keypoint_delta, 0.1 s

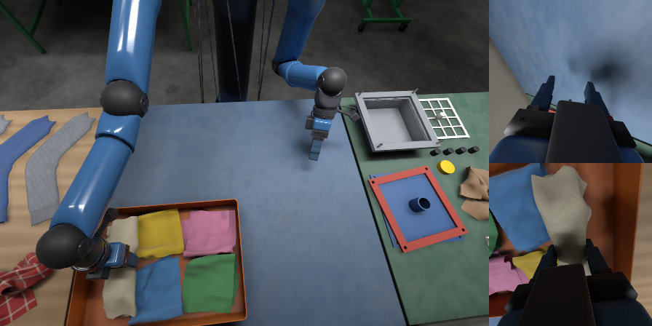R -288 648 -19, 1 99 -15, -100 0 -8, 56. L 270 644 317, 0 82 -57, 35 54 77, 60. Base. Camera 704, 5 92 39, 100 -6 0

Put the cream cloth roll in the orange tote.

R497505501494500499503500500 L500500500 B500500500
